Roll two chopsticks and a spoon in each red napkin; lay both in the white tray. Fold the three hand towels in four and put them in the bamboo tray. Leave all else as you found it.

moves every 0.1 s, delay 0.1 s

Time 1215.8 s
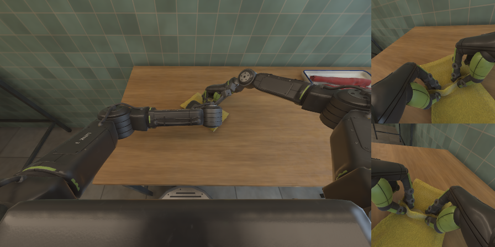C557 R532632362471593477428495569005t516534625i525550626m506557623r490540559l479540553e604565300 L520630349523593530572505431006t516464624i526448626m506439623r490460561l479460555e451587307 E500557

L499502499l500499498
Rr499501499l500501499 Lr500499498l500499498
Rl500501499 Ll500499498
Rr500501499 L499503499r500499499
Rr500502499 Lr499499499l500499499
L499502499
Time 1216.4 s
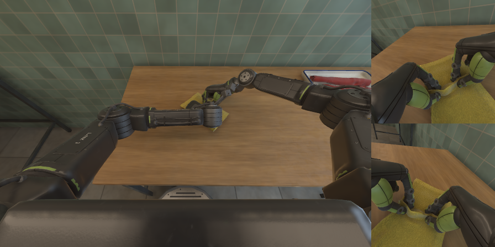C557 R532632362471593477428495569004t516535625i525551626m506557623r490543556l478541551e604565300 L520630349523593530572505431006t516464624i526448626m506439623r490459557l478458551e451587307 E500557

Lr500499499
R499504498 Lr500498499
hold
R500503498
L499503499
hold
hold
hold
L499502499
hold
R500504498
hold
L499503499
hold
R500503498
hold
L499502499
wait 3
R500501498 L499500499
R500498498 L499497499
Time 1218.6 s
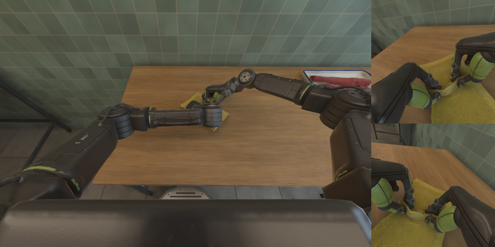C557 R532632362471593477428495569004t516535625i525551626m506557623r490543556l478541551e604565300 L520630349523593530572505431006t516464624i526448626m506439623r490457556l478458551e451587307 E500557

R500494498 L499493499
R500491499i495487495 L499491499
R499489499 L499489499
R499487499 L498487499
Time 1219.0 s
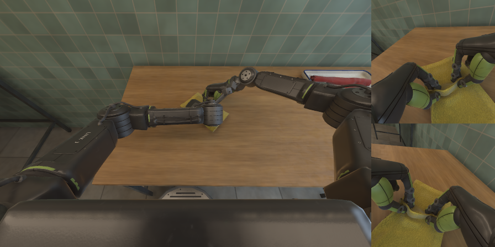C557 R532629361471593476428495569003t516536625i525551626m506556623r490543556l478541551e605563299 L520627349523593529572504431005t516463624i526448626m506440623r490457556l478458551e451586307 E500557

R499486499 L498486499
R499485499 L499485499
R500485499 L500485499
R500486499 L499486499
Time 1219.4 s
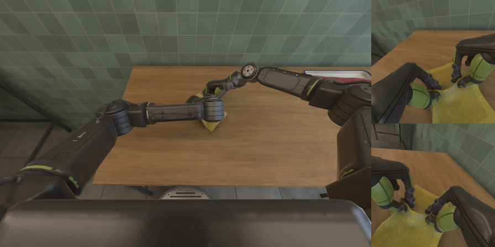C557 R532624361471593476428495569003t516536625i525551626m506556623r490543556l478541551e606561299 L520622349523593529572504431005t516463624i526448626m506440623r490457556l478458551e451584308 E500557

R499491499 L499491499
hold
R499499499
hold
R499498499 L499498499
R500492499 L499493499e499494503
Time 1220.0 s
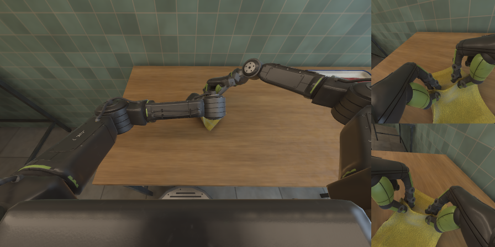C557 R532621361471593476428495569003t516536625i525551626m506556623r490543556l478541551e606559298 L520619349523593529572504431005t516463624i526448626m506440623r490457556l478458551e451583309 E500557

R500486498500501500500 L498487500501501500500
R499483498500502500500e502488500 L497484500501502500500
R499483498500502499500 L497483500500502499500
R499482497500502499500 L497482500500503499500
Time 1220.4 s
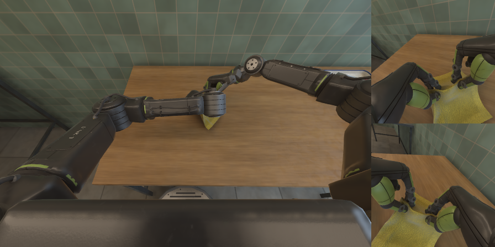C557 R532616361471593477429495571003t516536625i525551626m506556623r490543556l478541551e607555298 L519614349523593530571505429005t516463624i526448626m506440623r490457556l478458551e450579310 E500557

R500481496500503500500 L496481499500504500500
R500479496500505500500 L496479499500505500500
R499479495500506500500 L496478498500506500500e490483506
R498479494500507500500 L495479497500507500500e487475508
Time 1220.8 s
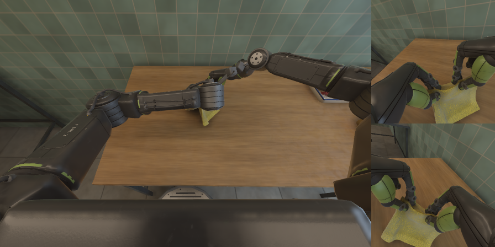C557 R532609360470593478433496574003t516536625i525551626m506556623r490543556l478541551e610551296 L518607349525593528567504426004t516463624i526448626m506440623r490457556l478458551e448577311 E500557

R497481493500508499500 L493481498500507500500e485473507
R496484492500508499500 L492484497500508500500e483479504
R495487491500508500500 L491487496500508500500e482486501
R494489489501509500500 L490490495500509500500e481492499
